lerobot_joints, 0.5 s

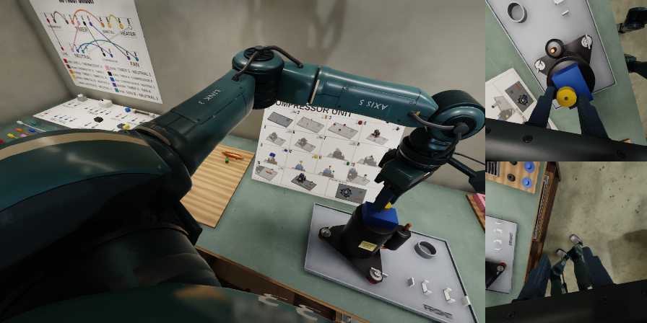R joints 114 74 -99 119 -77 100 80, 366 -329 278, -1 0 -100, -57 -82 1, 48. L joints 97 20 -98 84 -82 85 -40, 498 60 197, 0 0 -100, -98 22 0, 35. Torso joints 478. Base. Head 48 41. Camera 85 63 553, 50 56 -66, 75 -67 0
{"right_j1.pos": 114.0, "right_j2.pos": 74.5, "right_j3.pos": -98.7, "right_j4.pos": 118.6, "right_j5.pos": -77.1, "right_j6.pos": 100.0, "right_j7.pos": 79.8, "right_grip.pos": 43, "left_j1.pos": 97.3, "left_j2.pos": 20.2, "left_j3.pos": -98.0, "left_j4.pos": 84.2, "left_j5.pos": -82.5, "left_j6.pos": 85.4, "left_j7.pos": -39.5, "left_grip.pos": 32, "t1.pos": 477.5, "forward.pos": 0.0, "left.pos": 0.0, "turn_left.pos": 0.0, "pan.pos": 48.3, "tilt.pos": 41.3}

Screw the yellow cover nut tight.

{"right_j1.pos": 114.0, "right_j2.pos": 74.5, "right_j3.pos": -98.7, "right_j4.pos": 118.6, "right_j5.pos": -77.1, "right_j6.pos": 100.0, "right_j7.pos": 79.8, "right_grip.pos": 43, "left_j1.pos": 99.4, "left_j2.pos": 19.9, "left_j3.pos": -101.2, "left_j4.pos": 84.3, "left_j5.pos": -80.1, "left_j6.pos": 83.1, "left_j7.pos": 20.8, "left_grip.pos": 32, "t1.pos": 478.1, "forward.pos": 0.0, "left.pos": 0.1, "turn_left.pos": 0.0, "pan.pos": 48.3, "tilt.pos": 41.3}
